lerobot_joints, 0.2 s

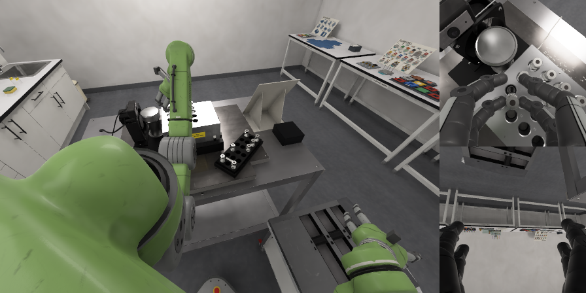R joints -21 -22 36 126 115 111 76, 500 -168 1178, 79 -22 -57, 27 96 0, 126, tips 18 -74 147, 18 74 147, -18 74 147, -18 -74 147. L joints 43 25 69 39 93 149 -109, 417 653 1278, -8 49 -87, 99 16 0, 14, tips 18 15 147, 18 -15 147, -18 -16 147, -18 16 147. Torso joints 835. Base. Head 42 46. Camera 93 57 1683, 52 46 -72, 67 -74 0
{"right_j1.pos": -20.8, "right_j2.pos": -21.8, "right_j3.pos": 35.7, "right_j4.pos": 126.5, "right_j5.pos": 114.6, "right_j6.pos": 111.3, "right_j7.pos": 76.4, "right_grip.pos": 100, "right_thumb_x.pos": 18.4, "right_thumb_y.pos": -73.9, "right_thumb_z.pos": 146.6, "right_index_x.pos": 18.4, "right_index_y.pos": 73.8, "right_index_z.pos": 146.7, "right_middle_x.pos": -18.4, "right_middle_y.pos": 73.7, "right_middle_z.pos": 146.7, "right_ring_x.pos": -18.4, "right_ring_y.pos": -73.8, "right_ring_z.pos": 146.7, "left_j1.pos": 43.0, "left_j2.pos": 25.4, "left_j3.pos": 68.8, "left_j4.pos": 38.7, "left_j5.pos": 92.9, "left_j6.pos": 148.5, "left_j7.pos": -109.5, "left_grip.pos": 11, "left_thumb_x.pos": 18.4, "left_thumb_y.pos": 14.9, "left_thumb_z.pos": 147.0, "left_index_x.pos": 18.4, "left_index_y.pos": -14.8, "left_index_z.pos": 146.9, "left_middle_x.pos": -18.4, "left_middle_y.pos": -15.9, "left_middle_z.pos": 146.9, "left_ring_x.pos": -18.4, "left_ring_y.pos": 16.2, "left_ring_z.pos": 147.1, "t1.pos": 835.2, "forward.pos": 0.0, "left.pos": 0.0, "turn_left.pos": 0.0, "pan.pos": 42.0, "tilt.pos": 46.0}

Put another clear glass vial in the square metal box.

{"right_j1.pos": -20.6, "right_j2.pos": -21.8, "right_j3.pos": 35.7, "right_j4.pos": 126.5, "right_j5.pos": 114.7, "right_j6.pos": 111.2, "right_j7.pos": 76.4, "right_grip.pos": 100, "right_thumb_x.pos": 18.4, "right_thumb_y.pos": -73.8, "right_thumb_z.pos": 146.7, "right_index_x.pos": 18.4, "right_index_y.pos": 73.6, "right_index_z.pos": 146.7, "right_middle_x.pos": -18.4, "right_middle_y.pos": 73.6, "right_middle_z.pos": 146.7, "right_ring_x.pos": -18.4, "right_ring_y.pos": -73.6, "right_ring_z.pos": 146.7, "left_j1.pos": 44.0, "left_j2.pos": 26.7, "left_j3.pos": 65.1, "left_j4.pos": 40.0, "left_j5.pos": 94.0, "left_j6.pos": 146.3, "left_j7.pos": -106.3, "left_grip.pos": 11, "left_thumb_x.pos": 18.4, "left_thumb_y.pos": 15.0, "left_thumb_z.pos": 147.2, "left_index_x.pos": 18.4, "left_index_y.pos": -14.6, "left_index_z.pos": 146.7, "left_middle_x.pos": -18.4, "left_middle_y.pos": -10.7, "left_middle_z.pos": 145.5, "left_ring_x.pos": -18.4, "left_ring_y.pos": 9.8, "left_ring_z.pos": 145.0, "t1.pos": 835.2, "forward.pos": 0.1, "left.pos": 0.0, "turn_left.pos": 0.0, "pan.pos": 41.9, "tilt.pos": 46.0}
